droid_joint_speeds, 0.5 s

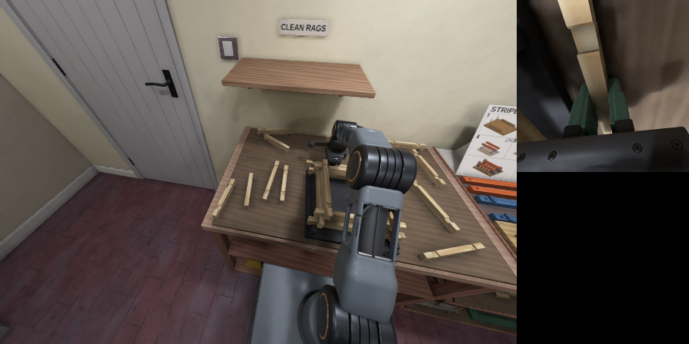R joints 3 44 72 0 64 87, 621 -25 834, 0 0 -100, 100 1 0, 16. Torso joints 372. Base. Camera 17 182 1398, 66 13 -74, 20 -98 0

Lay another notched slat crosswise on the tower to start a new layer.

[0.02, -0.25, 0.26, 0.03, -0.28, -0.01, 0.98, 0.000, 0.000, 0.000, 0.000]
